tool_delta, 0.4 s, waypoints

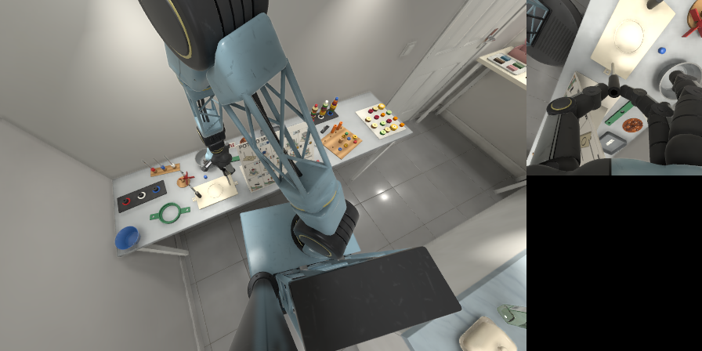R -199 780 432, -3 100 0, -81 -3 59, 15, tips 0 -21 175, 30 95 176, 0 18 177, -30 95 176. Base. Camera 983, 0 89 45, 100 0 0

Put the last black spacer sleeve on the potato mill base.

R501498579500452500486t500508497i500500500m500487495r500500500 B500500500
